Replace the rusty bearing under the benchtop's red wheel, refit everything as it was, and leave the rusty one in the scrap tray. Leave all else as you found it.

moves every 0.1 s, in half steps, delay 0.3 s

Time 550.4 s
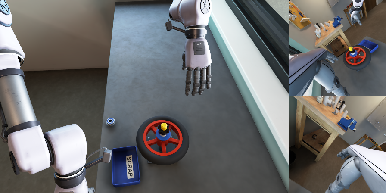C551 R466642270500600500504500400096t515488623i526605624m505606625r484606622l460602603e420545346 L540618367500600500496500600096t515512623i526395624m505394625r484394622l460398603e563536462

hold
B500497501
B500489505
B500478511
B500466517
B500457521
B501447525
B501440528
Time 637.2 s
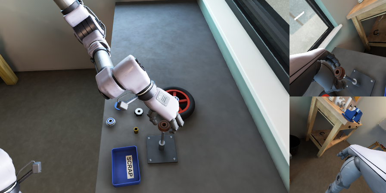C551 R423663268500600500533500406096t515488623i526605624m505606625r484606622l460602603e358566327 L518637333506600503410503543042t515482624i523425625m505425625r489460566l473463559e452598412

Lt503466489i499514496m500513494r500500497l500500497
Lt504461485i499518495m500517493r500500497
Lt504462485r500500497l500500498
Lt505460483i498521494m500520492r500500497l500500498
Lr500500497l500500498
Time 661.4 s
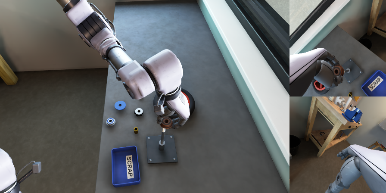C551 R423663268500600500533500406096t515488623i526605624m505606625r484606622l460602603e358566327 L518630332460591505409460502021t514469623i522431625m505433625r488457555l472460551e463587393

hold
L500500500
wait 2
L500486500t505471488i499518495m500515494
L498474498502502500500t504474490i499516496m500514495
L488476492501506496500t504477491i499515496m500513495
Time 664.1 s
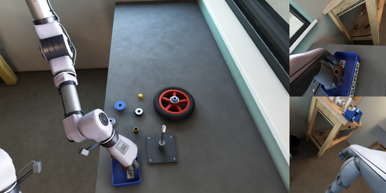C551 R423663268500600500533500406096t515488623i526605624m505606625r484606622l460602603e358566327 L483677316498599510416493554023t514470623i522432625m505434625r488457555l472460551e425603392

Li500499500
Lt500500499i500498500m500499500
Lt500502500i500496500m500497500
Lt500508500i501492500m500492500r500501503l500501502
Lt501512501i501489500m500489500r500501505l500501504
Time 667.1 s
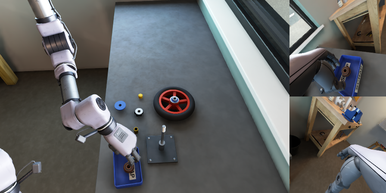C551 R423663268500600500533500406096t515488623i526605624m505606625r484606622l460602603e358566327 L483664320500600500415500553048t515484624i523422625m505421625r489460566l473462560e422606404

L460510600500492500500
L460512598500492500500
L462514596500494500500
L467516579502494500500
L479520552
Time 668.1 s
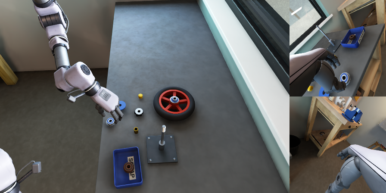C551 R423663268500600500533500406096t515488623i526605624m505606625r484606622l460602603e358566327 L465669363501600500410500543049t515485624i523421625m505421625r489460566l473462560e406604444

hold
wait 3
L502498500
hold
hold
hold
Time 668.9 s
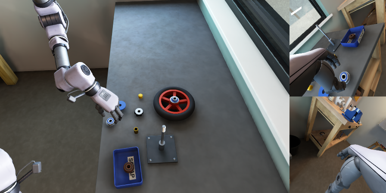C551 R423663268500600500533500406096t515488623i526605624m505606625r484606622l460602603e358566327 L465670363500600500410500543049t515485624i523421625m505421625r489460566l473462560e406604445

L498514500
L496528501t500498500i500502500m500501500
L496536501t500495500i500505500m500505500
L498534500t500491500i499508500m500508500
L500520502t500489500i499510500m500510500
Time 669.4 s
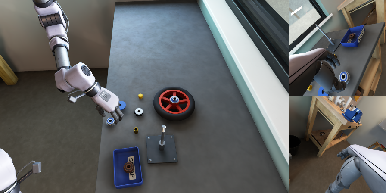C551 R423663268500600500533500406096t515488623i526605624m505606625r484606622l460602603e358566327 L465672363500600501410500543049t515485624i523421625m505421625r489460566l473462560e406604444

L500508502t500490500i499511500m500511500
Lt500491500i499511500m500511500
Lt500499500i500501500m500500499
Lt501491498i500501499m500501498r500500498l500500498
Lt502483495i500503498m500504497r500500497
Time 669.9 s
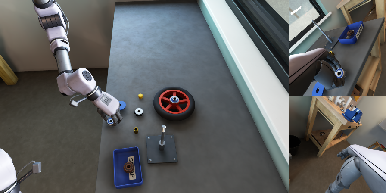C551 R423663268500600500533500406096t515488623i526605624m505606625r484606622l460602603e358566327 L465677363500600500410500543028t515477625i522434626m505433626r489460566l473462560e406604443

L500498500i500507498m500507498l500500497
L500484500t501484495i499510497m500510497r500500497
L500462498t501485496i499511497r500500497l500500498
L504430497l500500498
L509406494r500500497l500500498
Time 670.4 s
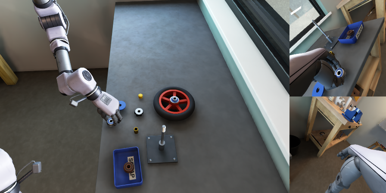C551 R423663268500600500533500406096t515488623i526605624m505606625r484606622l460602603e358566327 L465677364500600500410500543027t515473624i522431626m505432625r489460563l473462557e406604443

L526396485
L542398474r500499497l500499498
L563414463
L578430456
L589442450500500500500r500499498l500499498
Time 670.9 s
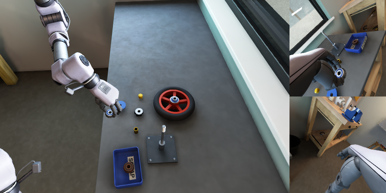C551 R423663269500600500533500406096t515488623i526605624m505606625r484606622l460602603e358566327 L468656362500600500410500543026t515474624i522432625m505433625r489459559l473462554e408603446

L592448448
L592450446
L592452446
L590452448
L589454448
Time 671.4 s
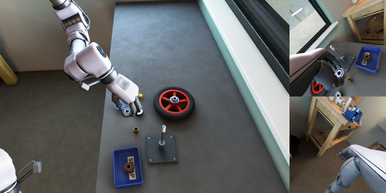C551 R423663268500600500533500406096t515488623i526605624m505606625r484606622l460602603e358566327 L491639348500600500410500543026t515474624i522432625m505433625r488458556l472460551e437603434

L589460448
L585470451
L559492467
L531510482
L511516492
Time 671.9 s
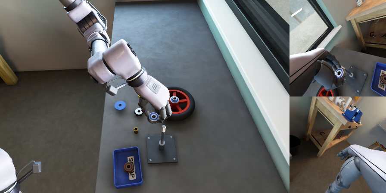C551 R423663268500600500533500406096t515488623i526605624m505606625r484606622l460602603e358566327 L512629336500600500410500543026t515474624i522432625m505433625r488458556l472460551e453598421

hold
L502500500
hold
L500500500
hold
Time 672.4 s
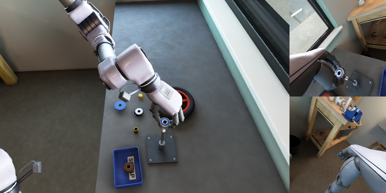C551 R423663268500600500533500406096t515488623i526605624m505606625r484606622l460602603e358566327 L518630332500600500410500543026t515474624i522432625m505433625r488458556l472460551e456596414

hold
L500502500502500498500
L500504500503500495500
L498504498505500493500
L498504498505500493500
L498508500
L500512500
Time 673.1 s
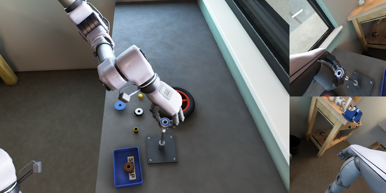C551 R423663268500600500533500406096t515488623i526605624m505606625r484606622l460602603e358566327 L519630333502600501410501543026t515474624i522432625m505433625r488458556l472460551e456596413

L500516500
L500520500
L500528500
L500536500
L500542500496500501500
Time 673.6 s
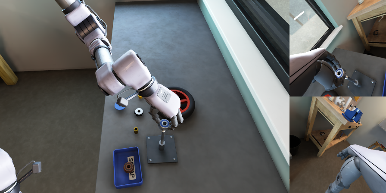C551 R423663268500600500533500406096t515488623i526605624m505606625r484606622l460602603e358566327 L518633333505600504410503543026t515474624i522433625m505433625r488458556l472460551e453598412

L502544500492500503500
L502546502484500511500
L505546503474500517500
L505548505471500519500
L503550506470500517500
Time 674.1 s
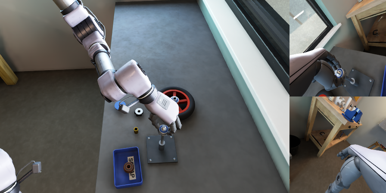C551 R423663269500600500533500406096t515488623i526605624m505606625r484606622l460602603e358566327 L518644332503600500410502543026t514475624i522433625m505433625r488458556l472460551e451599413

L503548504474500513500
L503546504477500510500t503482496i500506499m500507498r500499500l500499499
L502534502485500507500
L500526500t502487497i500504499m500506498
L500520500t499500500i500499500m500501500l500501501
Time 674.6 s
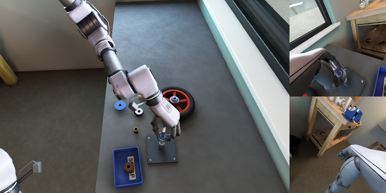C551 R423663269500600500533500406096t515488623i526605624m505606625r484606622l460602603e358566327 L519655333489597479410500543026t514475624i522435625m505433625r488458556l472460551e453598420

L500520500t498510502i500495501m500495502r500501501
L496518503t498509501m500494502
L494518503t498508501i500496500
Lm500497500
Lt498511502i500496500m500496500
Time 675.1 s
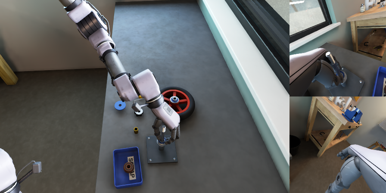C551 R424663268500600500533500406096t515488623i526605624m505606625r484606622l460602603e358566327 L519660332487595471410501543017t516469623i522437624m505436624r488457556l472460551e453598420

Lt498516502i501492500m500493500r500501502l500501502
Lt498522502i501489500m500490500r500501505l500501505
L491518506t498524502i501491501r500501505l500502505
Lt498520501r500501506l500501505
Lt501500500r500501505
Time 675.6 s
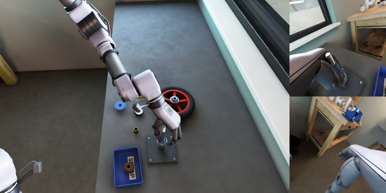C551 R424663268500600500533500406096t515488623i526605624m505606625r484606622l460602603e358566327 L520660332487595472410500543030t516473622i523428625m505427625r488458558l473461553e453598419

L504488499t501493500l500500502
L503482504t501492500
L507478517l500500501
L516480534
L521484553
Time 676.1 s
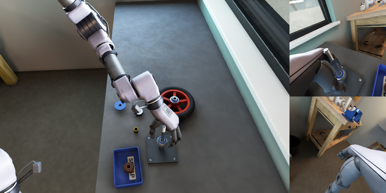C551 R423663268500600500533500406096t515488623i526605624m505606625r484606622l460602603e358566327 L519662333487595472410500543054t515490624i523421626m505421625r489460565l473463559e452598419

L517488566i500501499
L489500565t500496500i500504499m500503500
L452514553t500495500i500505500m500504500
L421524534m500504500
L404530521502500500500t500496500i500504500m500504500
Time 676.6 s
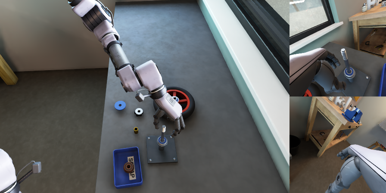C551 R423663268500600500533500406096t515488623i526605624m505606625r484606622l460602603e358566327 L522657343487595472410500543050t515486624i523421625m505421625r489460566l473463559e457594431

L405532512t500501500i500500501m500500501
L409536512t500495500i500502500m500502500l500500499
L433532510t500499500i500501500m500501500l500500501
L458526505t500498500i500503500m500502500l500500501
L480518501t500492499i500505499m500505499r500500498l500500499
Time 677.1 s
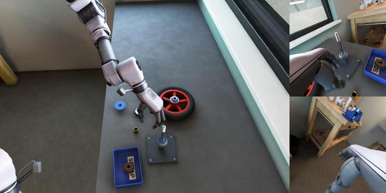C551 R423663268500600500533500406096t515488623i526605624m505606625r484606622l460602603e358566327 L501664352488596473410500543040t515481624i523426626m505425625r489460566l473463559e443598444

L492510501t500499500i500499500m500501500r500500501l500500499
Lt500501500i500498500r500500501
Ll500500501
hold
hold
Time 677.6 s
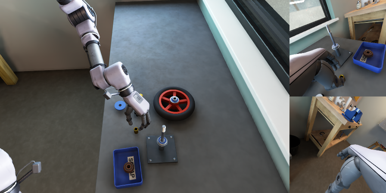C551 R423663268500600500533500406096t515488623i526605624m505606625r484606622l460602603e358566327 L493669353487596473410500543031t515476624i523429625m505429625r489460566l473463559e437600445

L500508500
L500518498
L498530498
L498536498t500499500i500502500m500501500
L500534500t500495500i500505500m500505500
L500524500t500492500i499508500m500508500
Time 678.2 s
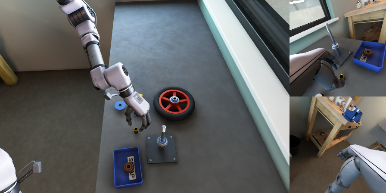C551 R423663268500600500533500406096t515488623i526605624m505606625r484606622l460602603e358566327 L493670353487595473410500543035t515478624i523428625m505428625r489460566l473463560e437601444

Lt500490500i499510500m500510500
L500504500t500490500i499511500m500511500
Lt500492500i499506500m500505500
Lt500501500i500502500m500501500
Lt500497499i500502499m500501499r500500499l500500499
